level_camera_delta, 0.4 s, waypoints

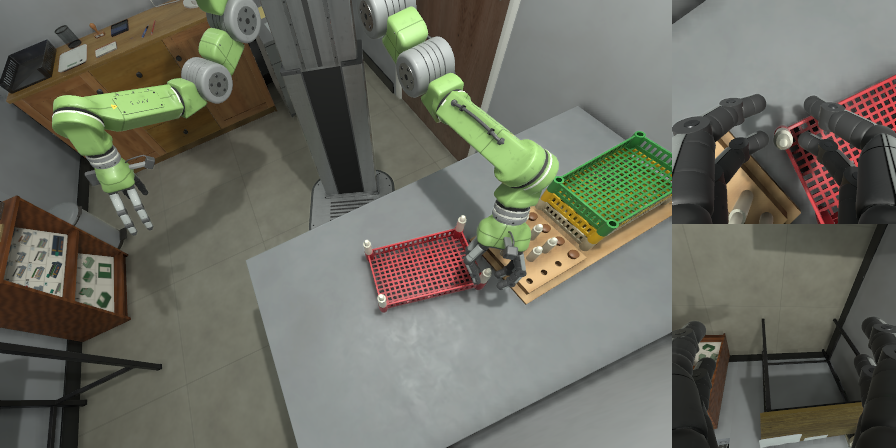R -632 575 429, -17 96 -24, 49 -13 -86, 126, tips 18 -74 147, 18 74 147, -18 74 147, -18 -74 147. L 211 688 231, -14 87 -47, -96 -1 28, 31, tips 18 24 146, 18 -23 147, -18 -22 147, -18 22 147. Base. Camera 807, -16 86 49, 98 18 0

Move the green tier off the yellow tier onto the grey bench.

R500500500i500500500m500500500 L532468530504510496498t500499500i500501500m500500500r500500500 B500500500
